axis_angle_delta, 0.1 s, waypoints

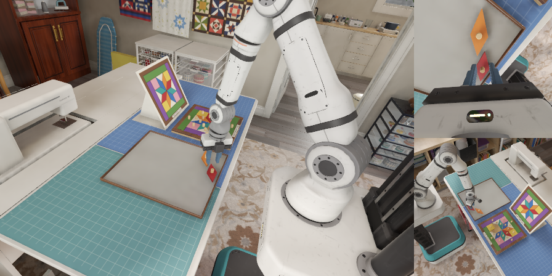R 384 -176 62, 1 0 -100, -83 -56 0, 28. Base. Camera 270 488 662, 18 -78 -59, -94 -31 12

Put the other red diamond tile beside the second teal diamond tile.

position: -1.0 1.9 -0.5; rotation: 0.02 0.02 1.00 1.4
base: 0.0 0.0 0.0
